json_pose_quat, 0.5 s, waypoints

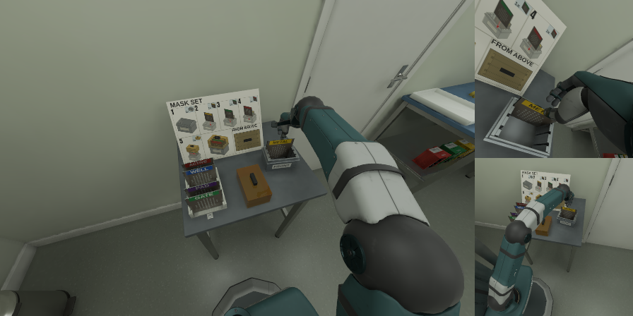R 313 667 172, 2 5 -100, 37 93 5, 12, tips 15 34 124, 23 61 125, 7 61 125. Base. Head 71 50. Camera -34 246 626, 21 61 -77, 95 -33 0
{"arm": {"position": [0.313, 0.667, 0.172], "rotation": [0.005, 0.190, 0.981, 0.027], "gripper": 0.012, "thumb": [0.015, 0.034, 0.124], "index": [0.023, 0.061, 0.125], "middle": [0.007, 0.061, 0.125]}, "base": [0.000, 0.000, 0.000], "head": [1.238, 0.872]}

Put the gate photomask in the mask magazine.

{"arm": {"position": [0.140, 0.566, 0.176], "rotation": [0.005, 0.082, 0.996, 0.035], "gripper": 0.014, "thumb": [0.015, 0.033, 0.124], "index": [0.023, 0.062, 0.125], "middle": [0.007, 0.062, 0.125]}, "head": [1.237, 0.872]}
